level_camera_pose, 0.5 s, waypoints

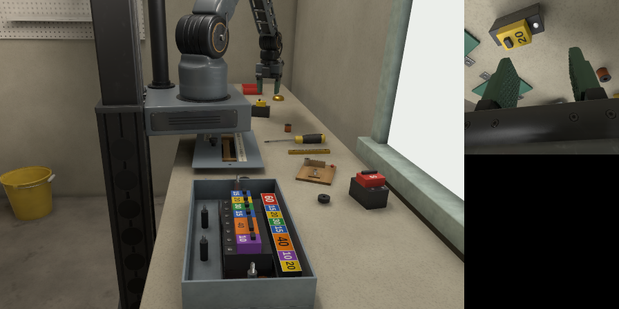R 147 286 1438, 0 100 -1, 93 0 -38, 58. Base. Camera 404, 0 37 93, 100 -1 0
R537571609500600499593500462058 B500500500

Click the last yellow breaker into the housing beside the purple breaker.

R531574618500600500597500474058
